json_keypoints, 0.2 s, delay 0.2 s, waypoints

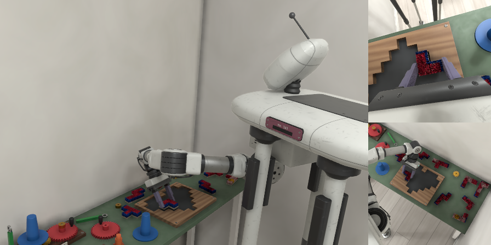R 550 249 42, -52 -22 -82, -39 92 0, 60. Base. Camera -638 884 814, 83 -48 -29, -49 -87 6
{"arm": {"points": [612.4, 275.9, 140.7, 565.5, 212.2, 42.0, 534.3, 285.8, 41.7]}, "base": [0.0, 0.0, 0.000]}

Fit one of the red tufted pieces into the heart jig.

{"arm": {"points": [610.7, 276.9, 130.7, 563.0, 215.0, 32.0, 533.3, 284.9, 31.7]}, "base": [-0.6, 0.2, 0.000]}
